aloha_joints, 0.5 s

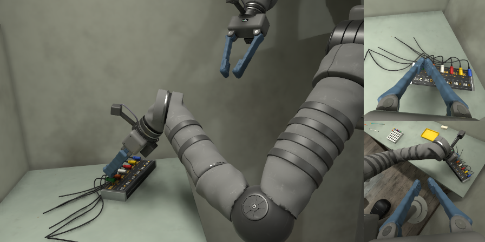R joints 157 -14 -130 102 32 37 -90, 328 271 315, -9 64 -76, 99 14 0, 20. L joints 2 48 7 118 52 -98 -108, 535 529 68, 62 34 -71, 49 -87 0, 0. Camera -161 899 417, 71 -65 -28, -69 -73 -5
[0.029, 0.830, 0.118, 2.058, 0.907, -1.713, -1.888, 0.00, 2.745, -0.253, -2.265, 1.775, 0.567, 0.644, -1.576, 0.16]

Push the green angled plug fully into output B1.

[-0.018, 0.814, 0.103, 2.036, 0.833, -1.628, -1.908, 0.00, 2.746, -0.255, -2.265, 1.772, 0.566, 0.645, -1.575, 0.16]
